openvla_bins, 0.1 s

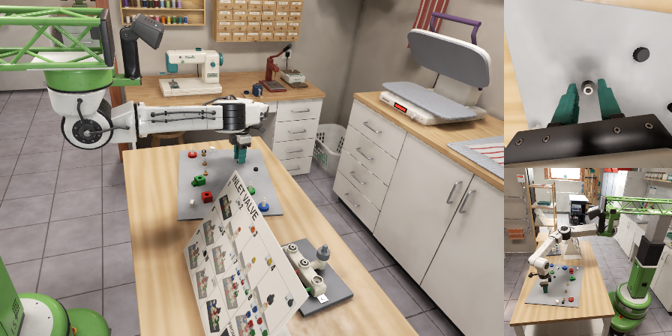R -52 -40 1450, -7 85 53, 44 50 -75, 32. Base. Camera 769, 7 -84 -53

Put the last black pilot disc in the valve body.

128 128 128 128 128 128 0 128 128 128
